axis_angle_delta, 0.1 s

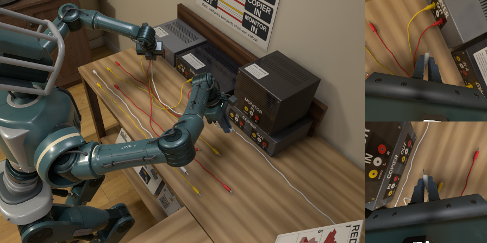R 576 -324 113, 27 -41 -87, -85 -53 -1, 11. L 595 192 109, 34 38 -86, 77 -64 2, 11. Base. Camera -39 -844 993, 42 53 -73, 80 -60 2

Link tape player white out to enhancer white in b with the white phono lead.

right position: 0.9 6.6 0.3; rotation: 0.00 0.00 1.00 10.0; gripper: 0.0
left position: 0.7 3.0 0.4; rotation: 0.04 0.00 -1.00 12.0; gripper: 0.0
base: 0.0 0.0 0.0
